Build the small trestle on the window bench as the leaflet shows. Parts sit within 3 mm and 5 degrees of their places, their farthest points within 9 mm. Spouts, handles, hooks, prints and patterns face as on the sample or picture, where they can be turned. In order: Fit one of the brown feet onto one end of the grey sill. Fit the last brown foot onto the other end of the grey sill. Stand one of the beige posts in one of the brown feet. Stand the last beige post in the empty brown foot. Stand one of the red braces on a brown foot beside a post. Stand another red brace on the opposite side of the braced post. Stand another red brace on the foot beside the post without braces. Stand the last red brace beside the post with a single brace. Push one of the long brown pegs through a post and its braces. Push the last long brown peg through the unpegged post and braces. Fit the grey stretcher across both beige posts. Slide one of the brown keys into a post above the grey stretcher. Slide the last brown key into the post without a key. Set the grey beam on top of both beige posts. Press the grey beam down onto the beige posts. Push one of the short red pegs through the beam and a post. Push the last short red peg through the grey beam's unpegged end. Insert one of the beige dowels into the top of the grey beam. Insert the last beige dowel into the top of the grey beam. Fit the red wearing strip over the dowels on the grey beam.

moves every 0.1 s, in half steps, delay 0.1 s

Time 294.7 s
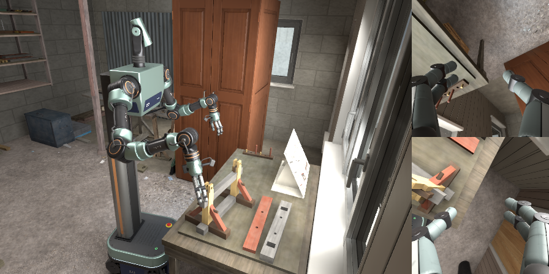C523 R499658467523595478513475404076t500453645i512546647m488546647e415628505 L525677685518598506454503588073t500545645i512455647m488456646e448652712

hold
hold
hold
B503498503
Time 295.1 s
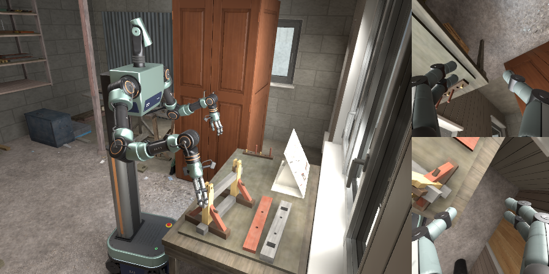C523 R499659466523595478515474405076t500453645i512546647m488546647e415629505 L525677685518598506454503588073t500545645i512455647m488456646e448652712

B511494511
B523487522
B535481534
B545476543
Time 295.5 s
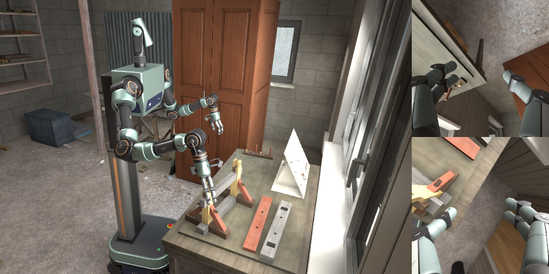C523 R515657467525595479520473406076t500453645i512546647m488546647e430629500 L527677686519598507448504585073t500545645i512455647m488456646e450652708

B550473549
B554471553
B555471554
B553472551
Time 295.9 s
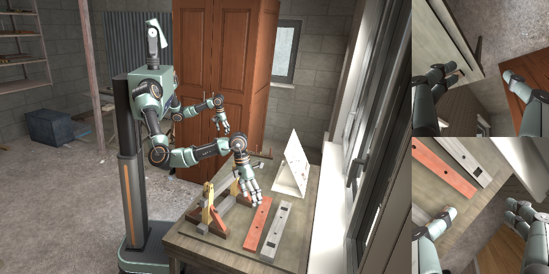C523 R560659469527595483535474410076t500453645i512546647m488546647e469629490 L538677688517598510436503577073t500545645i512455647m488456646e457652698

B547475547
B540479540
B528485528
B517491517
